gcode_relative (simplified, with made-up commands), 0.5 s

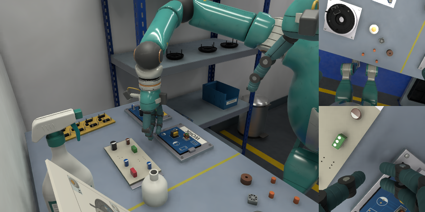R 419 -438 56, 0 0 -100, -91 -42 1, 18, tips 0 -17 145, 12 18 146, -12 18 146. L 431 -85 282, 0 0 -100, 0 -100 0, 126, tips 0 75 145, 12 -74 147, -12 -74 147. Camera 828 -15 435, -65 -62 -44, -68 73 -3

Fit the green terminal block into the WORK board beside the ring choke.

T1 G91 G1 X50.6 Y-18.3 Z-5.4 A0.3 B-0.6 C-34.7 S19.4
